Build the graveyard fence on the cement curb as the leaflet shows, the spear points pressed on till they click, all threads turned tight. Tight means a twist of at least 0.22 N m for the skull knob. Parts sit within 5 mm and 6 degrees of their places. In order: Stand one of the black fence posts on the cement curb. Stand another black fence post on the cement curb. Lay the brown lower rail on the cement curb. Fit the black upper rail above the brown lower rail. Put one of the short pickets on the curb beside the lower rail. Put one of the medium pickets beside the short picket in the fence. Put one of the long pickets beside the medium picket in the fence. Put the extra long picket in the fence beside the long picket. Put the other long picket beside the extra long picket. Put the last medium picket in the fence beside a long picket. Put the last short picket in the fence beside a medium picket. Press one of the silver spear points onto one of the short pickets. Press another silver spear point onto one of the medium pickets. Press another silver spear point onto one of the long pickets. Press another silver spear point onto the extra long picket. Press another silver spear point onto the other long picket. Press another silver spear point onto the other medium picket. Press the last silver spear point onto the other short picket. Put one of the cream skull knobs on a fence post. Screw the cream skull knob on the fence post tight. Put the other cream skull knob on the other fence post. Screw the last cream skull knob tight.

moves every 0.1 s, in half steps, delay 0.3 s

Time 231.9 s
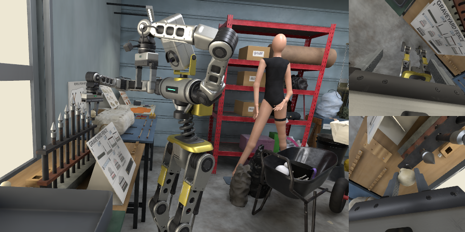C510 R387564558500600500446500416035e413519625 L472513465500600500445500584110e539470441

R500510500
R500510500
R500510500
R500508500
R500508500
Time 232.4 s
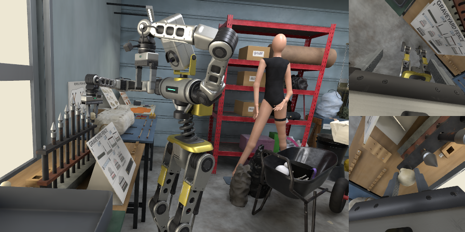C510 R386567558500600501446501416035e413520625 L472513465500600500445500584110e539470441

R500508500
R500510500
R500510500
R500500500
hold
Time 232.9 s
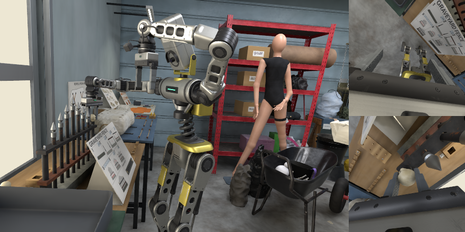C510 R386570558500600501446501416035e413521625 L472513465500600500445500584110e539470441

hold
hold
hold
hold
R500500500500506500500
R500500500500518500500
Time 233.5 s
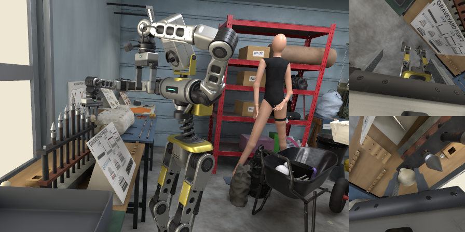C510 R386570558500600501446501416035e413521625 L472513465500600500445500584110e539470441

R500500500500552500500
R500500500500586500500
R500500500500602500500
R500500500500606500500
R500500500500606500500
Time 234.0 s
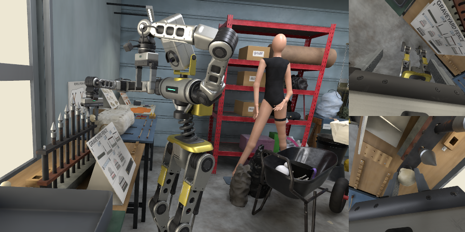C510 R386570558501600500424501435035e413521625 L472513465500600500445500584110e539470441

R500500500500606500500
R500500500502606500500e500498500
R500500500502604500500
R500500500502604500500
R500500500502606500500
